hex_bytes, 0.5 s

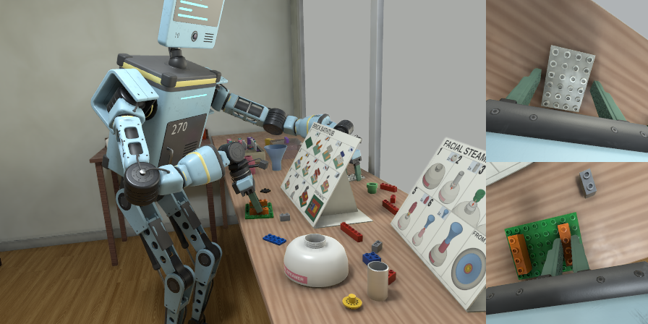R 22 447 1167, 38 93 -2, -2 -1 -100, 14. L 437 464 1522, 19 98 9, 40 0 -92, 79. Base. Camera 478, -2 24 97, 100 7 0

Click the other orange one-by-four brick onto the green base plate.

8038007FC7FF8087FFBC38057FD80D800800800857800800800
